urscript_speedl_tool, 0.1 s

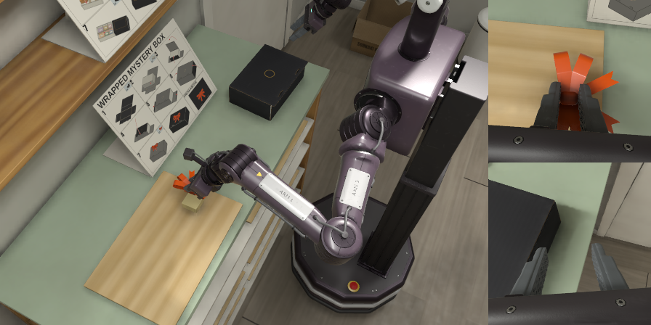R 180 1163 1362, -64 77 7, 11 1 99, 47. L -148 1172 730, -53 81 26, 44 0 90, 19. Base. Camera 2192, 0 82 57, 100 0 0

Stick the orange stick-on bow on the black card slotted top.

speedl(in_tool([0.000, 0.000, 0.000, 0.00, 0.00, 0.00]), a=5) # right
rq_move(145) # right
speedl(in_tool([0.000, 0.000, 0.000, 0.00, 0.00, 0.00]), a=5) # left
rq_move(234) # left
set_base([0.000, 0.000, 0.00])
